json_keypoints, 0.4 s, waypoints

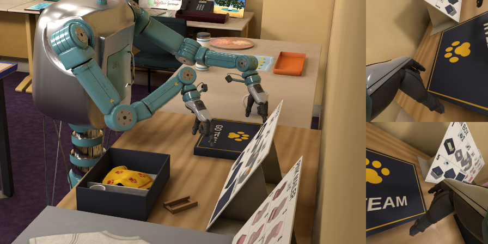R 488 -67 59, 0 1 -100, 75 -66 -1, 71, tips 15 -12 123, 16 105 124, 6 43 74. L 635 181 58, 0 0 -100, -75 66 0, 72, tips 15 12 123, 15 -106 124, 6 -43 75. Base. Camera 943 -1842 865, -27 89 -38, 95 30 2
{"right": {"points": [488.1, -68.1, 179.4, 453.7, -37.3, 59.7, 522.2, -97.5, 59.2], "thumb": [14.8, -12.1, 123.0], "index": [15.5, 104.7, 124.1], "middle": [6.0, 43.4, 73.9]}, "left": {"points": [636.0, 181.1, 177.7, 600.9, 211.0, 57.8, 670.1, 150.8, 57.6], "thumb": [14.9, 12.2, 122.9], "index": [15.2, -105.9, 123.6], "middle": [5.9, -43.2, 74.7]}, "base": [0.0, 0.0, 0.000]}

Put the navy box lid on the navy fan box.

{"right": {"points": [488.2, -68.1, 141.6, 453.8, -37.3, 21.8, 522.3, -97.4, 21.3], "thumb": [14.8, -12.2, 123.0], "index": [15.4, 105.9, 123.9], "middle": [6.0, 43.3, 73.8]}, "left": {"points": [635.7, 180.7, 140.1, 600.5, 210.7, 20.3, 669.9, 150.3, 20.0], "thumb": [15.7, 11.9, 123.0], "index": [16.0, -106.1, 123.7], "middle": [5.8, -43.4, 74.7]}, "base": [-0.1, -0.2, 0.000]}
